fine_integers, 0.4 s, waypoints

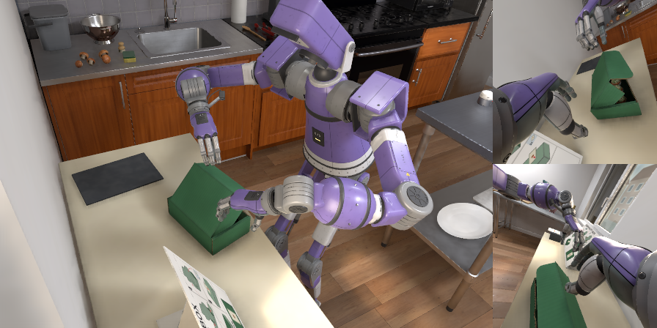R 446 -76 1094, 2 36 -93, 52 79 32, 37, tips 15 21 125, 21 73 126, 4 73 125, -12 73 122. L 527 126 1046, 5 -23 -97, -38 90 -23, 68, tips 15 -5 125, 21 -88 126, 4 -88 125, -12 -89 122. Base. Camera 1028 643 1772, -56 -57 -60, -73 68 5
44626,-7629,109354,-8253,-28983,-5551,3671,1495,2110,12463,2097,7294,12556,406,7268,12510,-1242,7322,12192,52711,12609,104558,-6085,30506,-3673,6811,1482,-512,12465,2102,-8818,12569,394,-8826,12519,-1228,-8918,12181,0,0,0

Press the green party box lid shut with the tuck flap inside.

44323,-2752,109660,-14524,-27995,-2384,3613,1494,2161,12430,2094,7285,12519,407,7275,12506,-1243,7313,12193,56833,7909,96066,-7291,30021,-2570,6846,1462,-484,12462,2105,-8837,12568,395,-8844,12521,-1227,-8936,12181,-3,3,-1
